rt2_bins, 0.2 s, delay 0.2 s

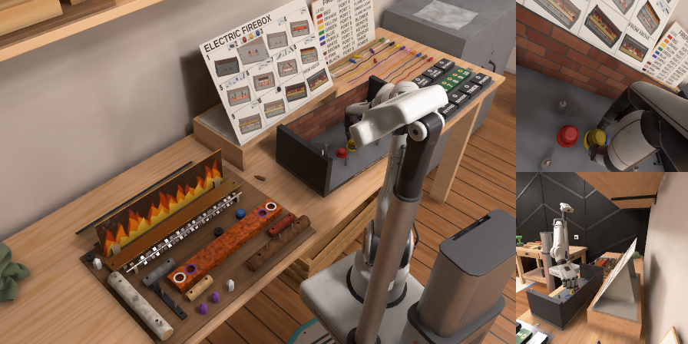R 538 -317 55, 0 1 -100, 97 -22 -1, 13, tips 21 41 176, 22 89 178, 9 63 89, -15 60 80, -31 60 72. Base. Camera -446 730 1199, 61 -40 -68, -54 -84 0

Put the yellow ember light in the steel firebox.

0 129 128 127 129 129 128 255 129 129 128 128 128 128 128 129 128 128 128 127 128 128 128 128 128 128
